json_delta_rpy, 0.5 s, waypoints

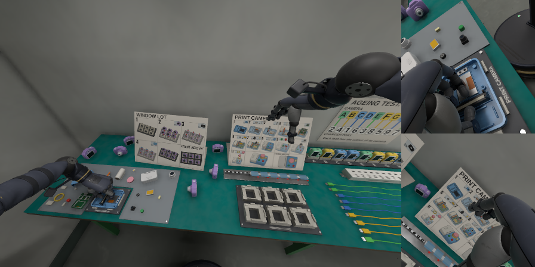R 450 -308 387, 0 0 -100, 100 0 0, 96, tips 15 -12 123, 21 106 124, 4 106 125, -13 107 122, -28 104 102. L 466 405 14, -11 6 -99, 16 99 4, 6, tips 17 -31 107, 18 -61 108, 6 -44 66, -10 -41 58, -22 -41 53. Base. Camera 134 -9 658, 76 -8 -65, -11 -99 0

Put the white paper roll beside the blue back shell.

{"right": {"position": {"x": 0.7, "y": 0.2, "z": -0.3}}, "left": {"position": {"x": -0.5, "y": 0.1, "z": 34.9}, "thumb": {"thumb_x": 0.0, "thumb_y": 0.3, "thumb_z": -0.2}, "index": {"index_x": -0.4, "index_y": -0.7, "index_z": 0.0}, "middle": {"middle_x": 0.0, "middle_y": 0.7, "middle_z": 7.3}, "ring": {"ring_x": 0.0, "ring_y": 1.2, "ring_z": 5.5}, "little": {"little_x": 1.0, "little_y": 2.0, "little_z": 6.0}}}
